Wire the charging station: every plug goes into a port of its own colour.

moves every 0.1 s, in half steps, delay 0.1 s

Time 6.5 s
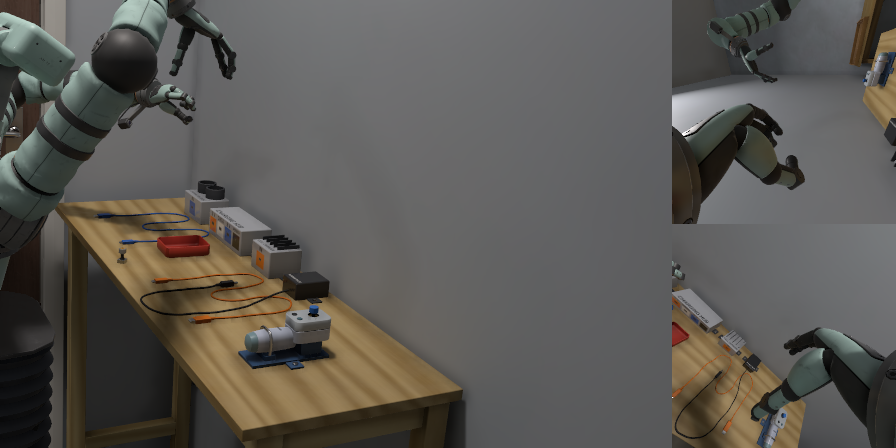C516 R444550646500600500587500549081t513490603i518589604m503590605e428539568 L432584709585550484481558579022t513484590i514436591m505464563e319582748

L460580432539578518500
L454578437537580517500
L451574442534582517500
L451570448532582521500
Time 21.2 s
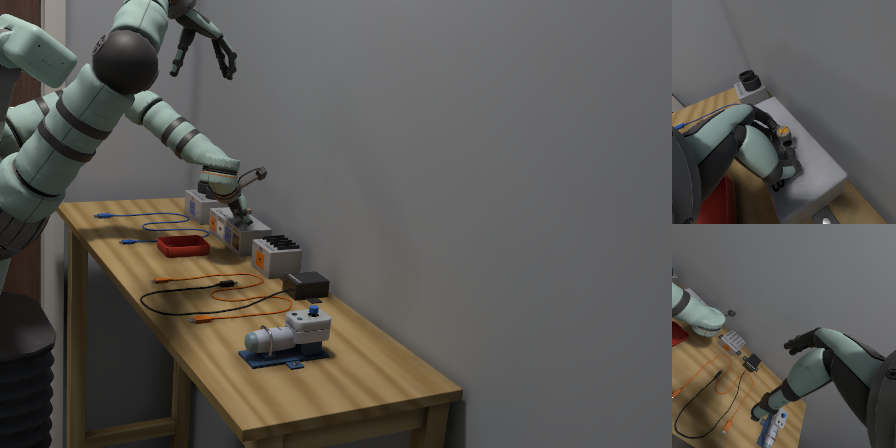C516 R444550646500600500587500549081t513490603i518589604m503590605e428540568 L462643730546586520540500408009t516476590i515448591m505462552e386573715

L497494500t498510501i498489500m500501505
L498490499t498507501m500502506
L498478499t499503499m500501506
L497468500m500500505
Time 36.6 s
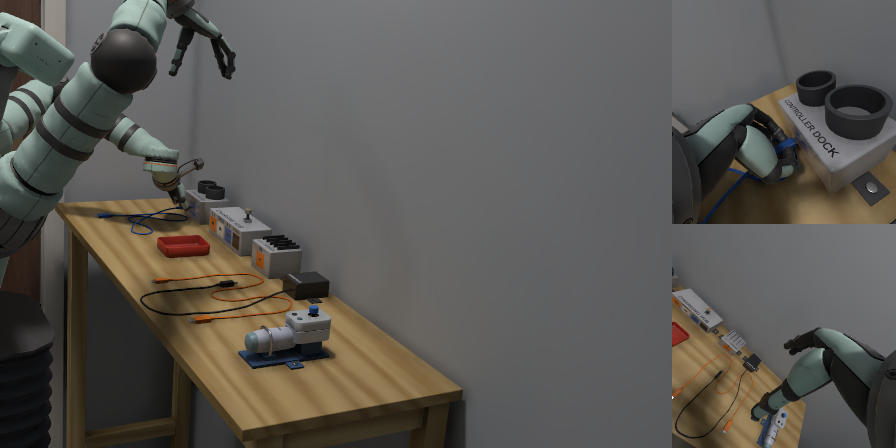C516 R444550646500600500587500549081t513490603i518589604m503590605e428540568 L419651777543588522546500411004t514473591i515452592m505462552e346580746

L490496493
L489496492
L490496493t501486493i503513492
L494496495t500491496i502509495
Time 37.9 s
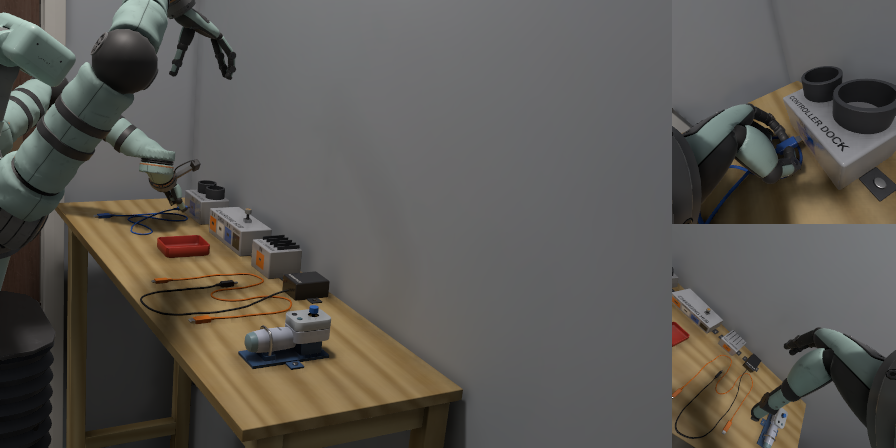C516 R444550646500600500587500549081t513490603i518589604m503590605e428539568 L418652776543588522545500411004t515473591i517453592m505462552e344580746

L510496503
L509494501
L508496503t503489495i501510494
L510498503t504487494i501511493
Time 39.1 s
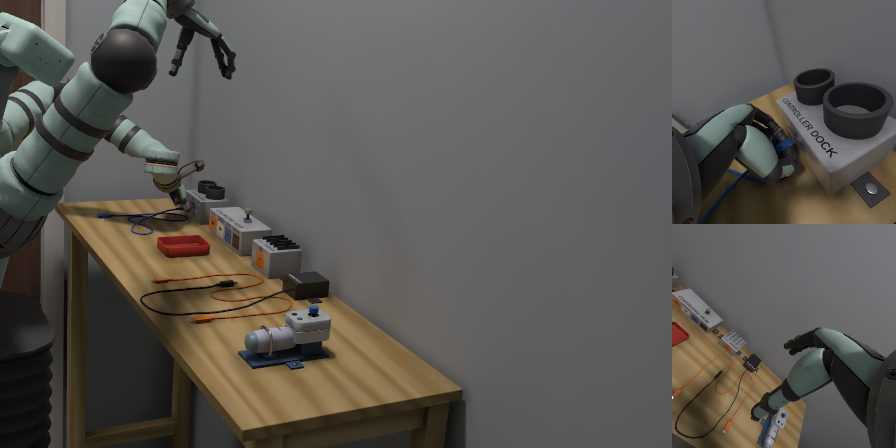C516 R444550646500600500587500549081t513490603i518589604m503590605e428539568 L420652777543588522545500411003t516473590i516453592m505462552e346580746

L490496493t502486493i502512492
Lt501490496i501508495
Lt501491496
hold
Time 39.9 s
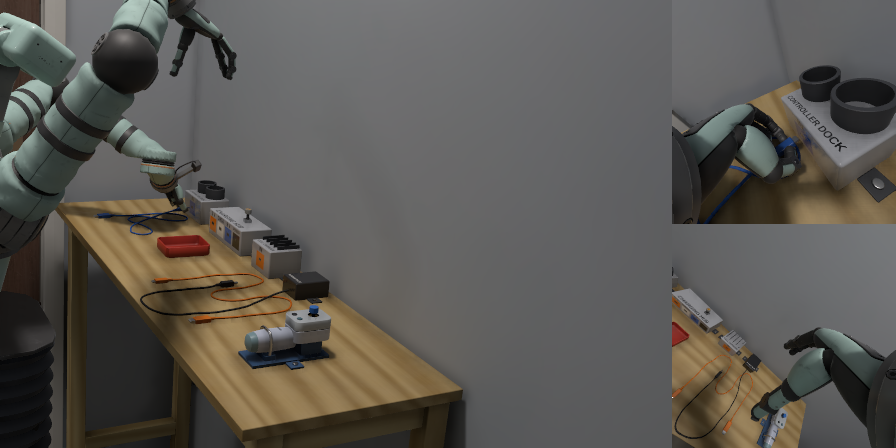C516 R444550646500600500587500549081t513490603i518589604m503590605e428539568 L418652776543588522545500411003t516473591i515453592m505462552e344580746

L465496477500498500500e486492499
L460498474501496498500e484488498
L457502471501494498500t501489495i502509494e479496502
L461506472501494498500t501488494i502511493
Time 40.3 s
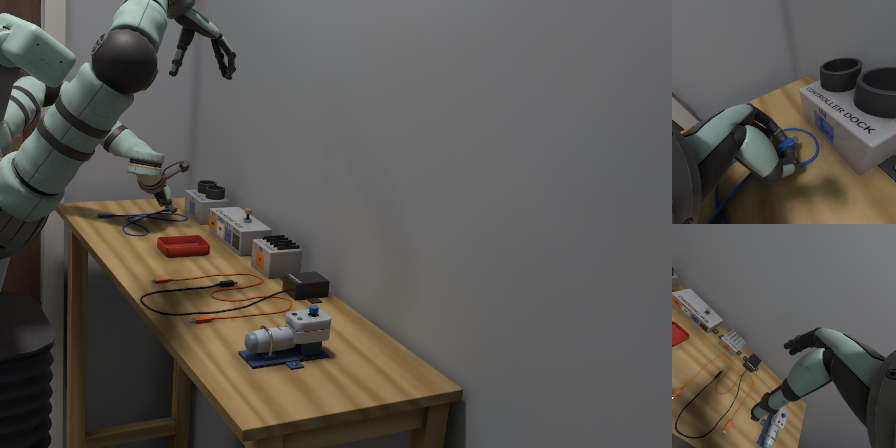C516 R444550646500600500587500549081t513490603i518589604m503590605e428540568 L411653772543587523547500412003t516473591i515453592m505462552e339578746

L469510478500494497500t502486493i503512492
L482514487t502487494i502512493
L494516495t501491496i500508495
L500514497i502508496
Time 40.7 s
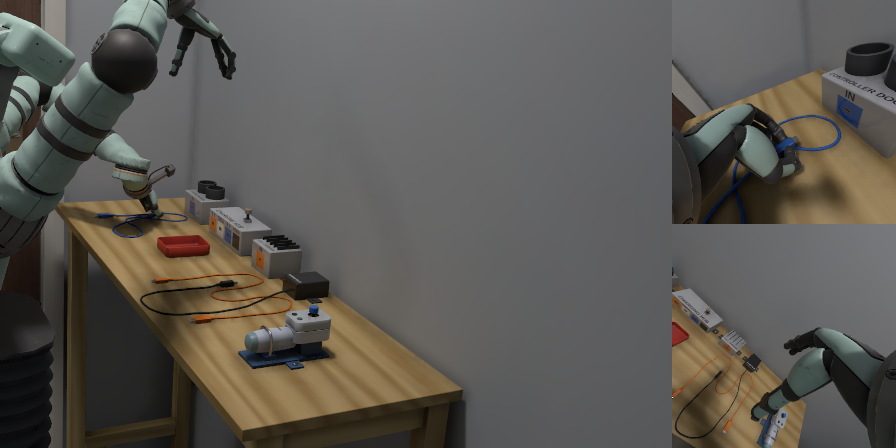C516 R444550646500600500587500549081t513490603i518589604m503590605e428539568 L404655768544586525550500413003t516473591i515453592m505462552e335579747

L500508497
L500504497t499490496i502509496
Lt500488494i501511494
L502502501t501486493i501512493
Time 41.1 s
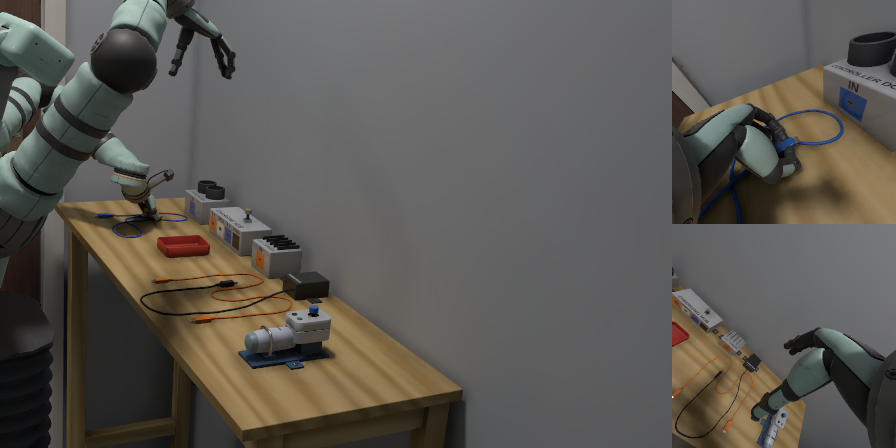C516 R444550646500600500587500549081t513490603i518589604m503590605e428539568 L404657767544586525550500414004t516474591i517453591m505462552e336580747

Lt501484492i501514492
Lt502483491i503515491
Lt502482490i504516490
Lt501487493i502511493m500501502
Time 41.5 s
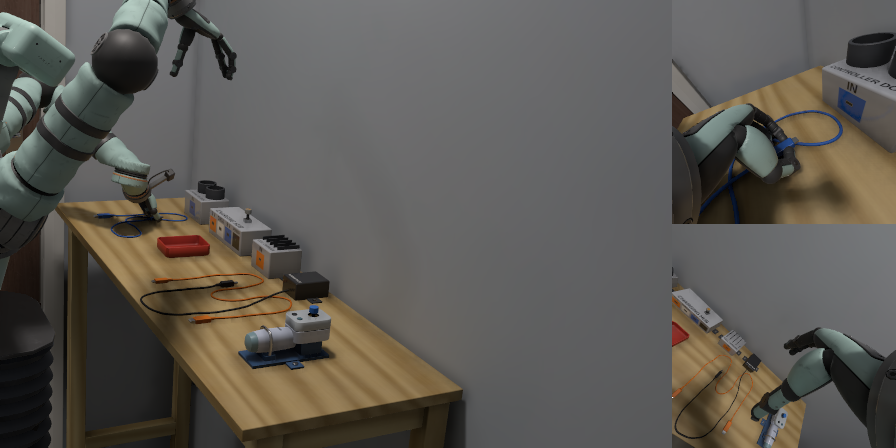C516 R444550646500600500587500549081t513490603i518589604m503590605e428540568 L404657768544586525550500413003t515473591i515453591m505462552e336579747

Lt500497498i500499498m500502506
Lt499506500i498489500m500501506
L500500500t499509501i498487501m500501507
L498494499t498510501i497486502m500500505
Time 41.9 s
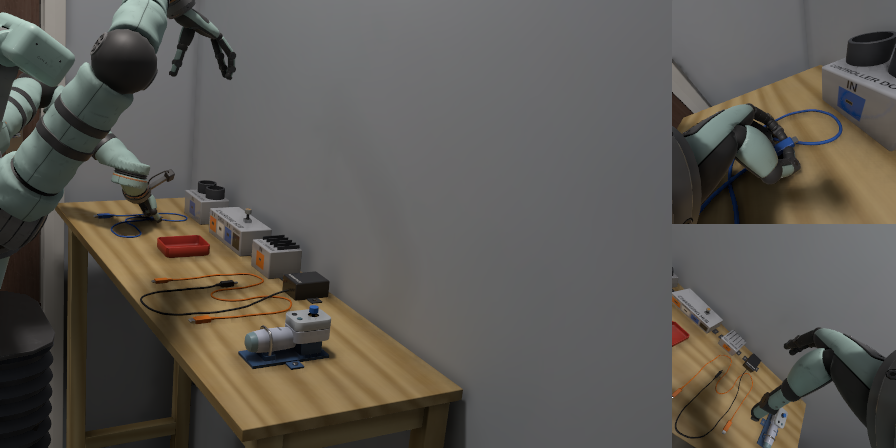C516 R444550646500600500587500549081t513490603i518589604m503590605e428540568 L404658767544586525550500413004t515474590i516451589m505464557e337580747

L496488499t499504500i497487503
L495480494i498491502m500499502
L496472485i499498501
L496476482i500503500
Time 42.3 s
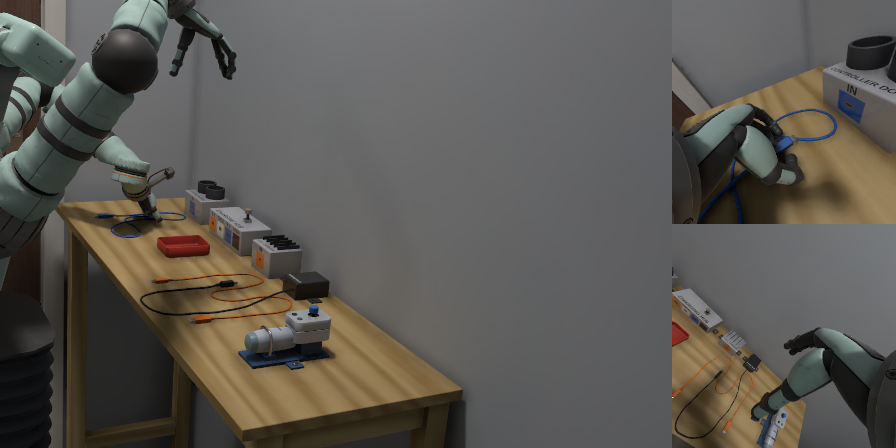C516 R444550646500600500587500549081t513490603i518589604m503590605e428539568 L404656767543587525550500414020t514482591i513436592m505464562e335579747

L498482486i501504500
L499488492
L499492494i500502499
hold
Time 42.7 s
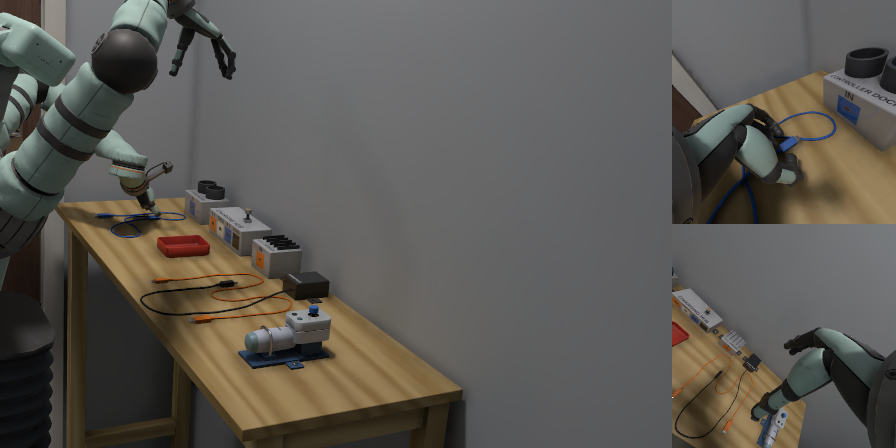C516 R444550646500600500587500549081t513490603i518589604m503590605e428539568 L403652764544586525550500413019t514482591i514438592m505463563e334577747

L498496496
hold
hold
L498500503502492501500t500499500i500502500
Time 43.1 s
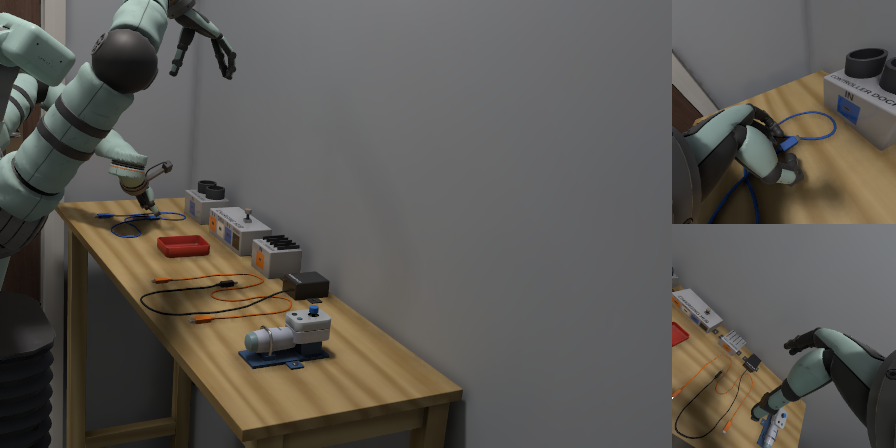C516 R444550646500600500587500549081t513490603i518589604m503590605e428539568 L403652764544587525550500413018t514482591i514440591m505463563e334577747

L497502508502482501500t501493500i501507500
L497504508500480500500t501489500i501511501
L497504508500480500500t501491500i501507500
L495502506500484500500t501496498i501505498m500500499
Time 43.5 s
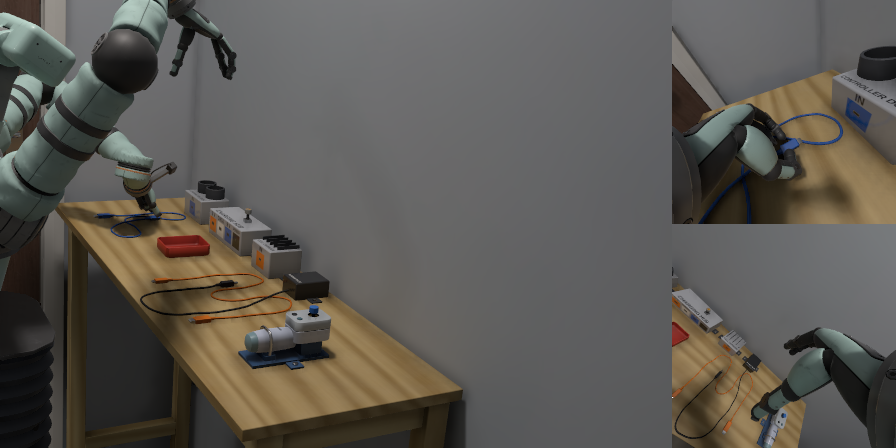C516 R444550646500600500587500549081t513490603i518589604m503590605e428539568 L403653766540587530560500420006t514474591i515448592m505463563e338577746

L496498505500490500500t500505500i500502500
L497498500500494500500t500502500i500502500
L498498499t500499501i500501501
L498502499t500497500m500500501
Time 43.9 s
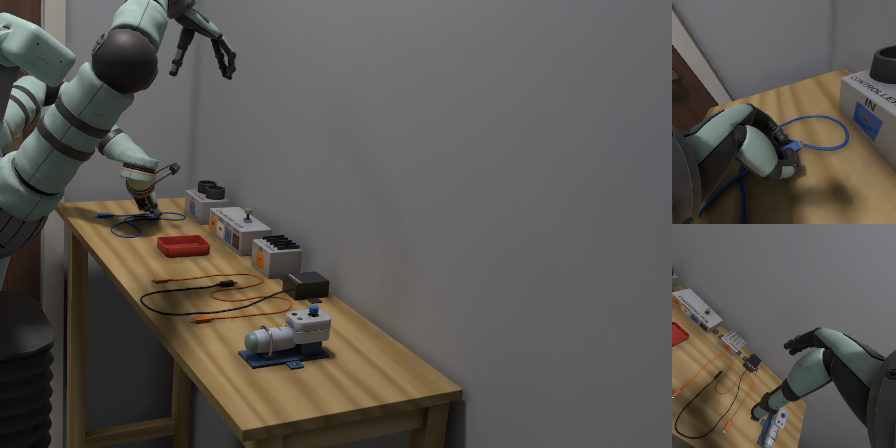C516 R444550646500600500587500549081t513490603i518589604m503590605e428539568 L402654767537587533566500425005t515474590i515451591m505463562e340578746

L498508499t500496500
L498506499t501492496i502509496m500500499
L498502499t502484490i503516489m500500497
L497500500t503482488i504517487
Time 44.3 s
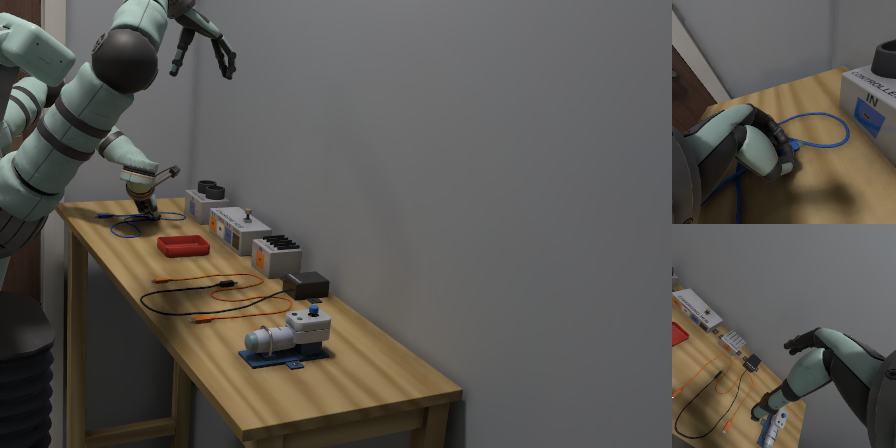C516 R444550646500600500587500549081t513490603i518589604m503590605e428539568 L402655767537587533566500425000t515470590i516453591m505463562e341578746

L497498500t499503502i498494503m500500501
L497498500t499503503
L497500500
Lt500503502
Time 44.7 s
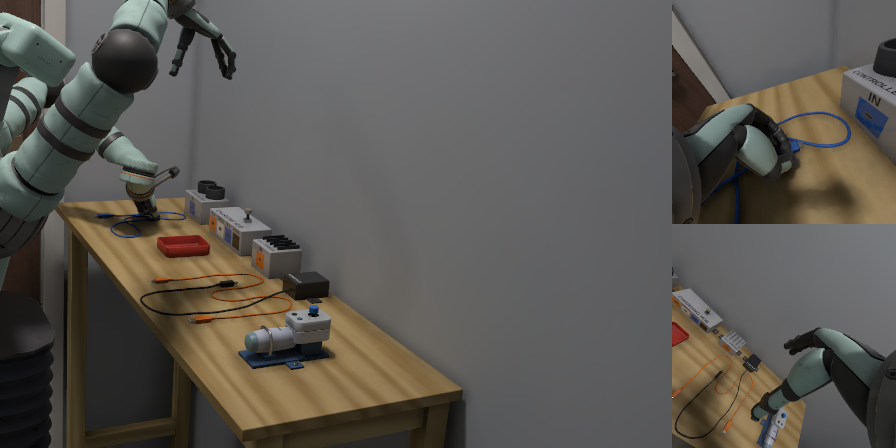C516 R444550646500600500587500549081t513490603i518589604m503590605e428539568 L402656768537587533566500425000t515467589i516453591m506463562e340579747

hold
L500500497t499503502
Lt499504502
hold
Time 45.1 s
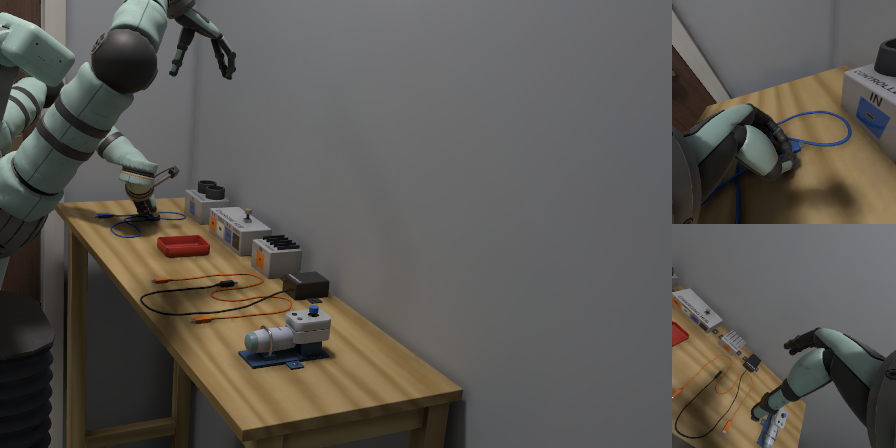C516 R444550646500600500587500549081t513490603i518589604m503590605e428539568 L401656768537587533566500425000t516467589i515452591m505463562e340579747

Lt498505503
hold
hold
L498504499t497505503
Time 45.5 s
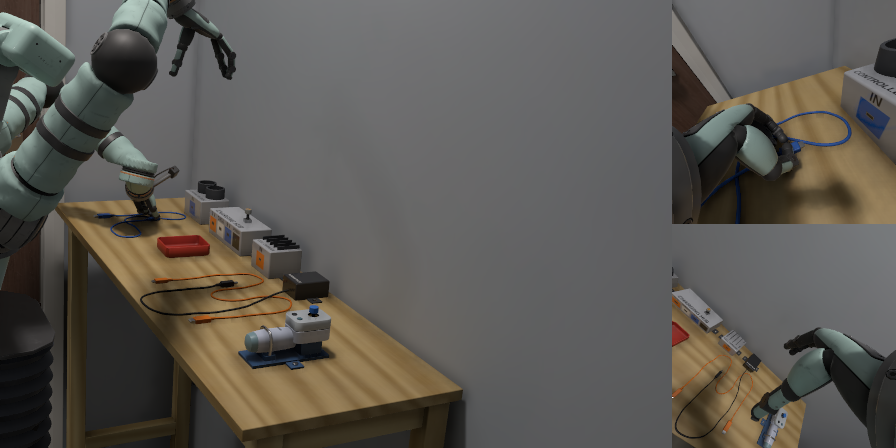C516 R444550646500600500587500549081t513490603i518589604m503590605e428539568 L401656768538587533566500425000t516469590i515452591m505463562e340579747

L497508500
L496512502
L498512503
L499514502
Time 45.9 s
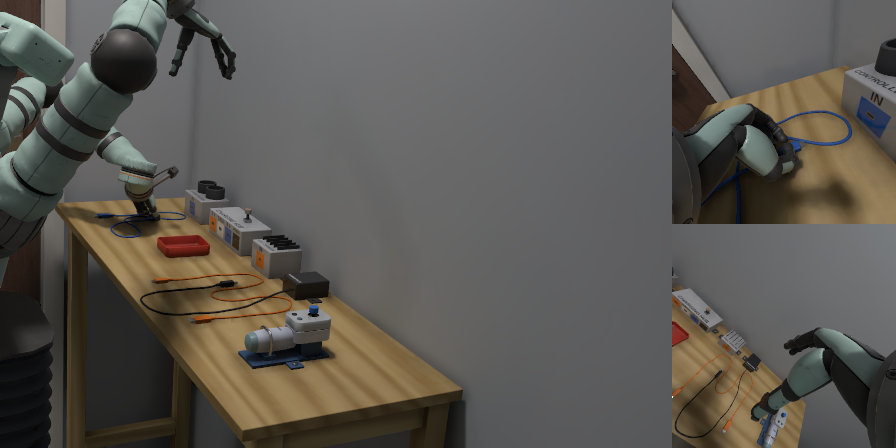C516 R444550646500600500587500549081t513490603i518589604m503590605e428539568 L401656768538586533566500425000t517469589i515452591m505463562e340579747

L503514500t495504504
L502514501
L498516503t495507504
L498514503t497502502i500502499m500500499
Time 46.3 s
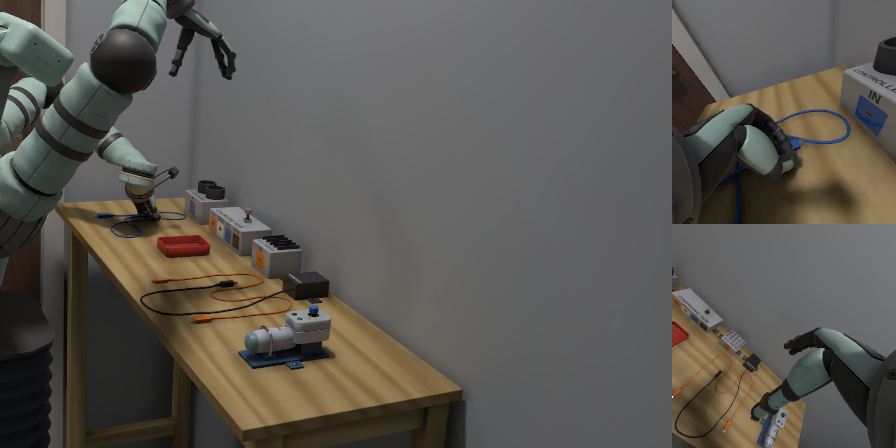C516 R444550646500600500587500549081t513490603i518589604m503590605e428540568 L402656767538586533566500425000t517468588i515451592m505463562e341579747

L498512503t498502501m500500498
Lm500500497
hold
Lm500500498
Lm500500498
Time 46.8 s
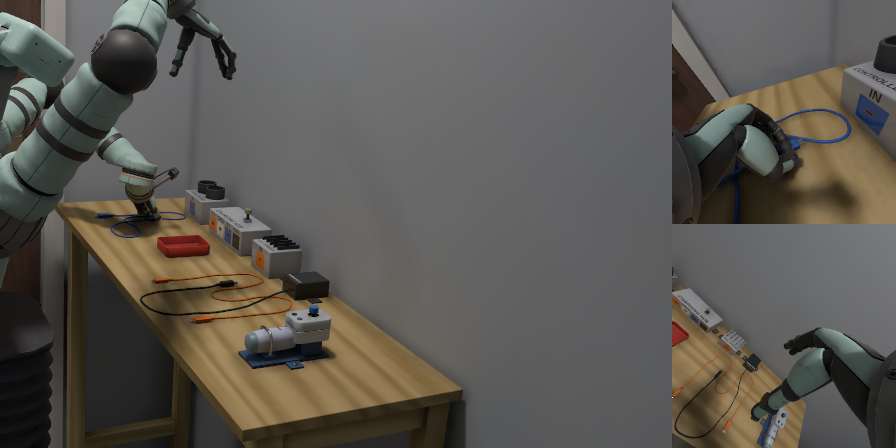C516 R444550646500600500587500549081t513490603i518589604m503590605e428540568 L402657767538586533566500425000t517468587i515452591m506463559e341579747

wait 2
L498506503i500501500m500500501
L496504505t497503503i500499500m500501503
Lt497505504i499497501m500500504
L496508502i499496501m500501503
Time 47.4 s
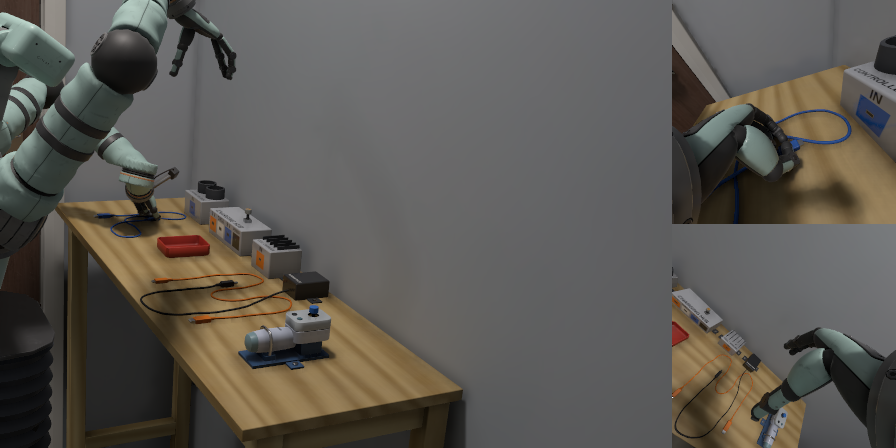C516 R444550646500600500587500549081t513490603i518589604m503590605e428540568 L402657768538587533566500425000t517468587i515452591m506463559e340579747

L498508499t497506504m500500502
L500510497t496506505i500499500
L501512498t495507505
L499512502t495508506
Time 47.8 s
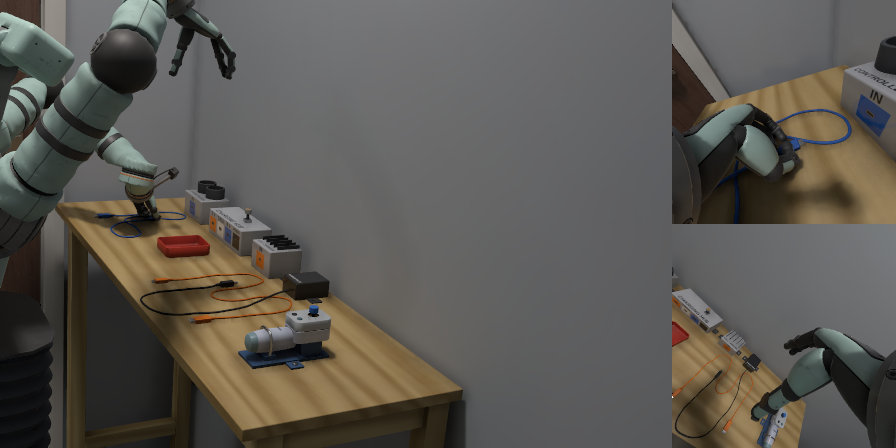C516 R444550646500600500587500549081t513490603i518589604m503590605e428539568 L402657768538586533566500425000t517469587i515448592m506464562e341579747

Lt494510506
L499510502t493511507
L499510502t492511507
Lt492511507
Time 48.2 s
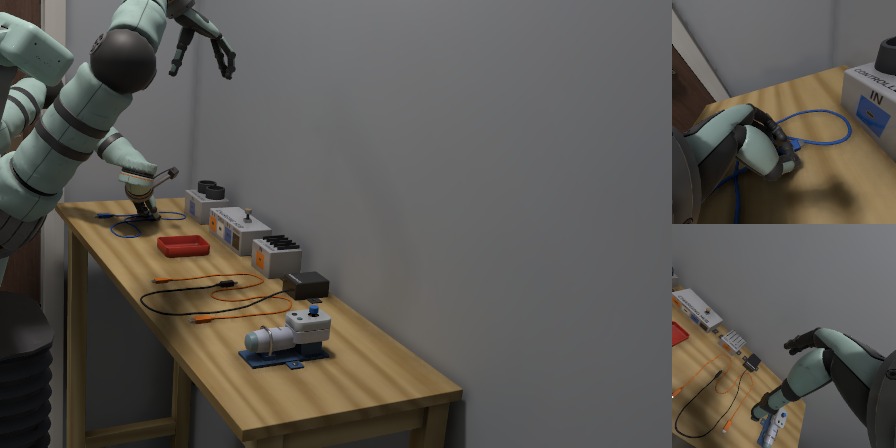C516 R444550646500600500587500549081t513490603i518589604m503590605e428540568 L401657768538586533566500425001t517469588i515448592m506464562e341579747

Lt492512506
Lt491513506
hold
Lt491513506
